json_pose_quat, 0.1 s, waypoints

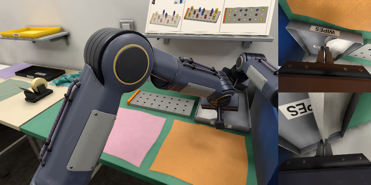R 800 -80 52, 57 27 -77, 0 94 33, 2. L 617 -76 51, 65 -11 -75, 0 99 -15, 3. Base. Camera 12 -51 451, 77 40 -49, 43 -90 -7
{"right": {"position": [0.800, -0.080, 0.052], "rotation": [0.296, 0.049, 0.940, 0.161], "gripper": 0.002}, "left": {"position": [0.617, -0.076, 0.051], "rotation": [0.347, -0.027, 0.935, -0.068], "gripper": 0.003}, "base": [0.000, 0.000, 0.000]}

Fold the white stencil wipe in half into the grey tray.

{"right": {"position": [0.804, -0.103, 0.035], "rotation": [0.300, 0.025, 0.951, 0.073], "gripper": 0.000}, "left": {"position": [0.621, -0.102, 0.036], "rotation": [0.348, -0.031, 0.934, -0.077], "gripper": 0.000}, "base": [0.001, 0.000, 0.001]}
